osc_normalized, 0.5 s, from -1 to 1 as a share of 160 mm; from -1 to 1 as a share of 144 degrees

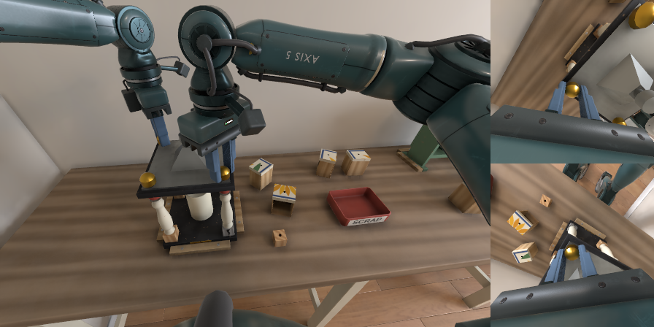R 394 -2 217, 0 0 -100, -68 73 0, 25. L 530 133 216, 0 0 -100, -89 -45 0, 25. Base. Head -7 39. Camera 115 -10 457, 77 -9 -63, -12 -99 0

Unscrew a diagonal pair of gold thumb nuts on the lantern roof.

[0.003, 0.000, 0.000, 0.001, 0.000, -0.117, 0.37, 0.000, 0.000, 0.000, -0.001, 0.000, -0.117, 0.27, 0.000, 0.000, 0.000, 0.000, 0.000]
